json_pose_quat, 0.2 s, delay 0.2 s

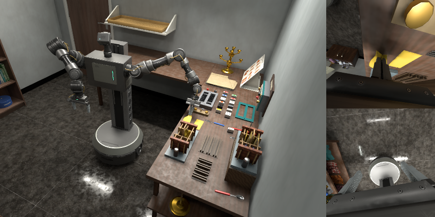R 455 -34 93, 0 0 -100, 0 -100 0, 110. L 154 764 46, 55 -7 -83, 13 99 0, 2. Base. Camera 1532 863 1063, -79 -19 -58, -27 96 6
{"right": {"position": [0.455, -0.034, 0.093], "rotation": [0.001, 1.000, 0.000, 0.000], "gripper": 0.110}, "left": {"position": [0.154, 0.764, 0.046], "rotation": [0.291, 0.064, 0.954, -0.017], "gripper": 0.002}, "base": [0.000, 0.000, 0.000]}

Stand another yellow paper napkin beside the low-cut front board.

{"right": {"position": [0.456, -0.035, 0.093], "rotation": [0.000, 1.000, 0.000, 0.000]}, "left": {"position": [0.197, 0.756, 0.149], "rotation": [0.175, 0.185, 0.967, -0.017], "gripper": 0.005}}
